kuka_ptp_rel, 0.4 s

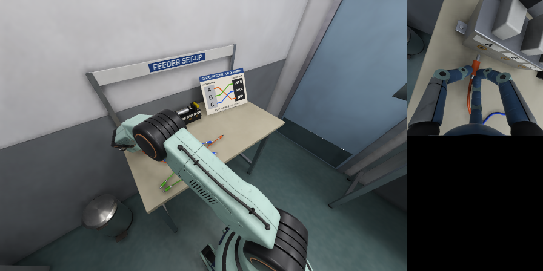R joints -20 51 71 133 -33 -28, 700 170 46, 52 -19 -83, -15 -98 13, 7, tips 0 -14 146, 4 9 144, -7 8 144. Torso joints 279. Base. Camera 38 163 682, 57 -41 -71, -58 -81 0

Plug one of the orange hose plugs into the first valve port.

PTP_REL {A1 0.91, A2 2.07, A3 -6.09, A4 8.38, A5 -3.35, A6 -10.34}
GRIP(10.8)
